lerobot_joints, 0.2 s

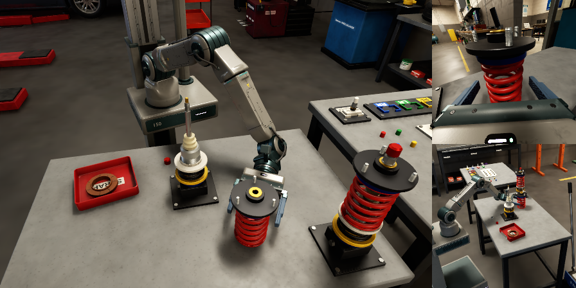R joints -13 59 6 82 -108 66 -41, 787 14 57, 69 -69 -21, -71 -71 1, 109. Torso joints 372. Base. Camera 1134 -257 618, -71 34 -62, 43 90 0
{"j1.pos": -12.5, "j2.pos": 58.7, "j3.pos": 6.2, "j4.pos": 81.7, "j5.pos": -108.2, "j6.pos": 66.2, "j7.pos": -40.9, "grip.pos": 100, "t1.pos": 371.7, "forward.pos": 0.0, "left.pos": 0.0, "turn_left.pos": 0.0}

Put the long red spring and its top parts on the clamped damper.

{"j1.pos": -10.7, "j2.pos": 60.5, "j3.pos": 6.0, "j4.pos": 78.3, "j5.pos": -109.2, "j6.pos": 64.3, "j7.pos": -42.3, "grip.pos": 100, "t1.pos": 372.1, "forward.pos": 0.0, "left.pos": 0.0, "turn_left.pos": 0.0}
